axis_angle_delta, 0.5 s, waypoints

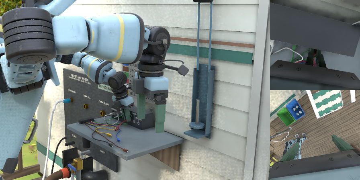R 350 -480 286, 0 0 -100, 0 -100 0, 110. L 566 296 41, 28 10 -96, 31 -95 -1, 10. Base. Camera -4 -1292 568, 35 91 -22, 93 -36 1

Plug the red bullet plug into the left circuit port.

right position: 0.0 0.0 0.0
left position: -0.1 -0.1 0.0; rotation: -0.99 -0.12 0.00 0.5; gripper: 2.3
base: 0.0 0.0 0.0
